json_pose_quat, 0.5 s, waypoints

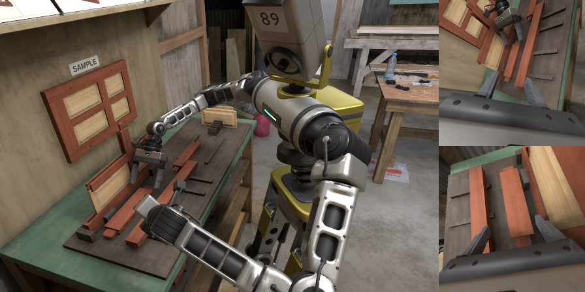R 498 -238 906, 37 52 -77, 81 -58 0, 95. L 476 54 1024, 22 -83 -50, -57 31 -76, 54. Base. Camera 423 644 1548, -21 -83 -51, -96 27 -5
{"right": {"position": [0.498, -0.238, 0.906], "rotation": [0.156, -0.837, -0.428, -0.302], "gripper": 0.095}, "left": {"position": [0.476, 0.054, 1.024], "rotation": [0.058, 0.318, -0.807, 0.494], "gripper": 0.054}, "base": [0.000, 0.000, 0.000]}

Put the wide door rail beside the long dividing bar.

{"right": {"position": [0.523, -0.207, 0.855], "rotation": [0.159, -0.836, -0.428, -0.305]}, "left": {"position": [0.475, 0.054, 1.024]}}
